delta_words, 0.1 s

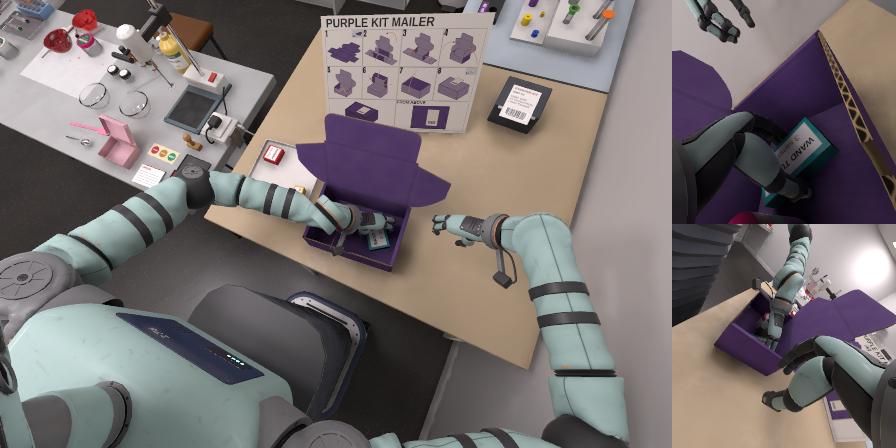R 164 668 187, -7 100 5, -82 -9 57, 36, tips 13 15 105, 18 64 105, 4 64 105. L 11 805 248, 11 99 2, -98 11 -16, 62, tips 12 2 104, 18 -72 105, 3 -72 105. Base. Camera 1623, -12 94 32, 99 13 0

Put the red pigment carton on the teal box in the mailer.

R right 0 tipaway 0 close 1t500500499i500500500m500500500 L up 24 near 1 open 1t500498500i500498500m500498500 B500500500
